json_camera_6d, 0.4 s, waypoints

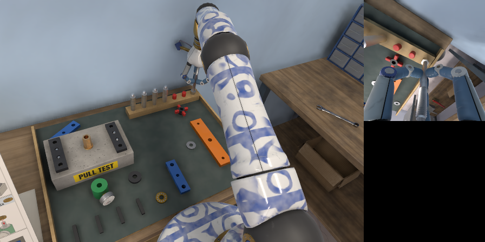R 50 -146 942, -12 70 71, 88 -25 40, 6, tips 0 -12 132, 10 5 132, -10 5 132. Base. Camera 1453, 11 -68 -73
{"arm": {"position": [0.050, -0.146, 0.942], "rotation": [-0.456, -0.670, 0.586, 0.883, -0.255, 0.395], "gripper": 0.006, "thumb": [0.000, -0.012, 0.132], "index": [0.010, 0.005, 0.132], "middle": [-0.010, 0.005, 0.132]}, "base": [0.000, 0.000, 0.000]}

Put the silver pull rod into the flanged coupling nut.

{"arm": {"position": [0.050, -0.148, 0.939], "rotation": [-0.456, -0.669, 0.587, 0.883, -0.254, 0.396], "gripper": 0.000, "thumb": [0.000, -0.007, 0.129], "index": [0.001, 0.001, 0.126], "middle": [-0.003, 0.001, 0.127]}, "base": [0.000, 0.000, 0.000]}
